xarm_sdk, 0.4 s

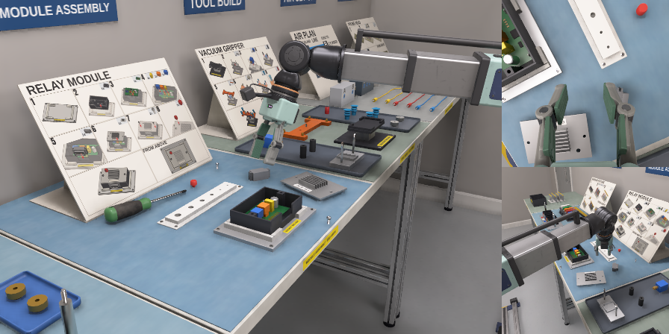R 339 -688 83, 37 -15 -92, -42 -91 -2, 46. Camera 1189 -180 446, -78 -50 -37, -53 85 -1
arm.set_servo_cartesian([338.9, -687.8, 83.0, -178.8, -23.8, -25.4])
arm.set_gripper_position(409)

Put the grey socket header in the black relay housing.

arm.set_servo_cartesian([279.7, -721.3, 68.3, -179.8, -22.9, -34.2])
